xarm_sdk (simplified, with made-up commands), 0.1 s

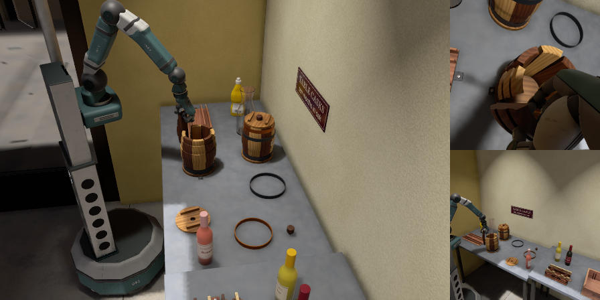R 373 -248 241, -25 44 -87, 49 -72 -50, 10, tips 18 28 107, 18 61 107, 6 46 64. Base. Camera -247 -1673 1169, 42 70 -58, 86 -51 1
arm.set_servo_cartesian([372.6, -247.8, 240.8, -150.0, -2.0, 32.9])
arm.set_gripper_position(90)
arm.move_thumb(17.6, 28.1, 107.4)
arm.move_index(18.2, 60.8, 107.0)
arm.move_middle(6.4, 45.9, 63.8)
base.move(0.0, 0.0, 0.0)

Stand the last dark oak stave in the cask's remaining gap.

arm.set_servo_cartesian([364.3, -262.2, 216.7, -150.0, -2.0, 29.9])
arm.set_gripper_position(0)
arm.move_thumb(17.0, 30.6, 104.5)
arm.move_index(18.6, 56.4, 105.5)
arm.move_middle(6.4, 45.2, 64.2)
